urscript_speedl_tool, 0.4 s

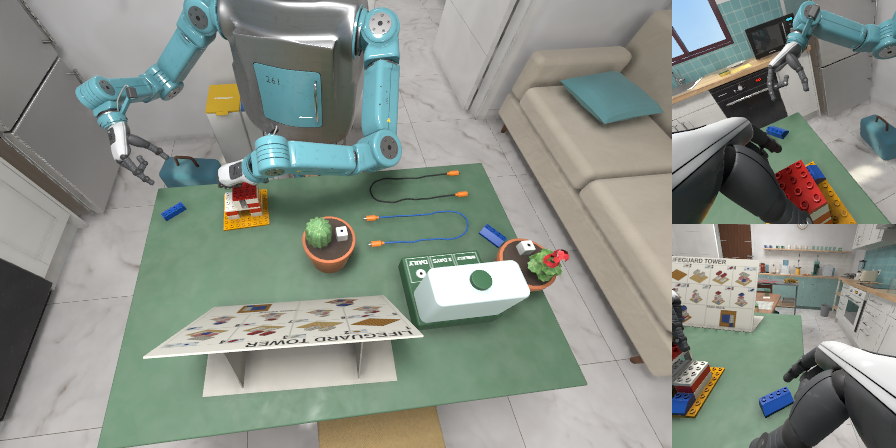R -486 646 571, 61 79 -9, -13 -1 -99, 53, tips 15 1 125, 15 93 126, 6 44 74. L -240 638 516, -6 92 38, 99 0 15, 71, tips 15 12 123, 15 -104 124, 7 -44 74. Base. Camera 756, 1 85 52, 100 -1 0

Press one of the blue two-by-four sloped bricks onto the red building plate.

speedl(in_tool([0.000, 0.000, 0.000, 0.00, 0.00, 0.00]), a=5) # right
rq_move(116) # right
set_thumb([0.000, 0.000, 0.000]) # right
set_index([0.000, 0.000, 0.000]) # right
set_middle([0.000, 0.000, 0.000]) # right
speedl(in_tool([-0.005, 0.076, -0.041, 0.11, 0.02, -0.22]), a=5) # left
rq_move(111) # left
set_thumb([-0.002, -0.030, 0.001]) # left
set_index([0.000, 0.020, 0.004]) # left
set_middle([0.000, 0.000, 0.000]) # left
set_base([0.000, 0.000, 0.000])
